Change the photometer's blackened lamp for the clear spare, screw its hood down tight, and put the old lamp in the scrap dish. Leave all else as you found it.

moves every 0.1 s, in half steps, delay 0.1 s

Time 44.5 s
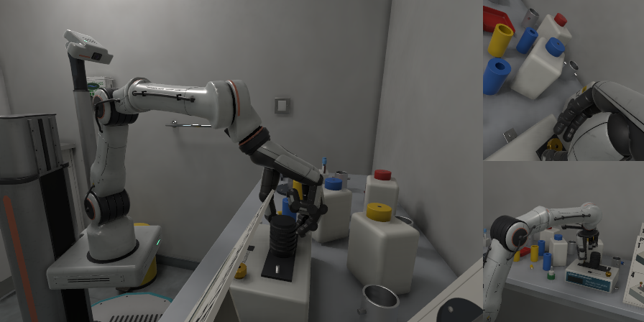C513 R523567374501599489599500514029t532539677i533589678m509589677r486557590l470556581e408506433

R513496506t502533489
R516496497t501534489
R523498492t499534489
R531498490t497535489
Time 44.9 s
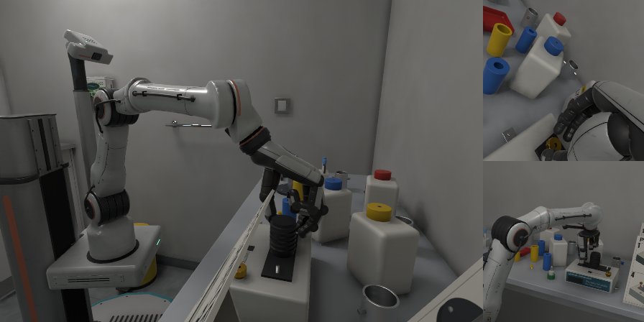C513 R523567373501599490599500513029t534539677i533589678m509589677r486557590l470556581e408506432

R538498495
R543498502t491540487
R543500513t489545486
R538500521t487550485
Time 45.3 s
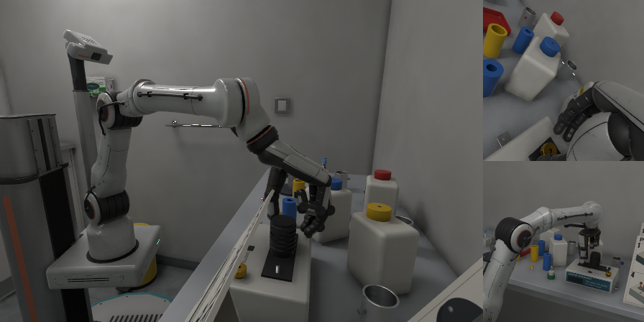C513 R527567373500600490599501513042t535525679i533589678m509589677r486557590l470556581e412508430

R527500528
R518500529t489557484
R509500525t492558484
R499498516t496557483
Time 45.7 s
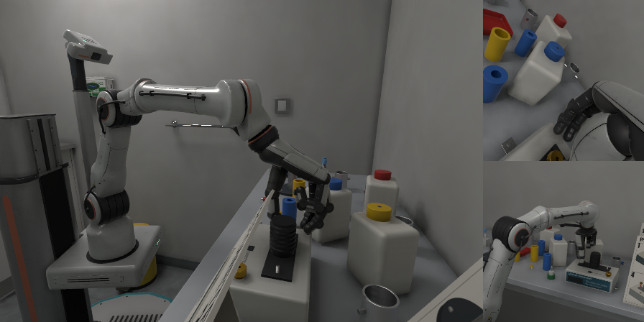C513 R526567377500599490599501512043t516524678i533589678m509589677r486557590l470556581e409506433

R495496507
R497494496t503551484
R504494489t505547485
R511492484t505543486
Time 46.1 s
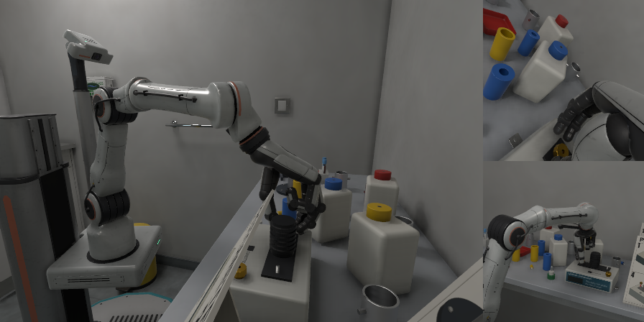C513 R522568377501599490599500512029t516539677i533589678m509589677r486557590l470556581e406505434

R517492481
R521494480t501540486
R525494479
R532494486
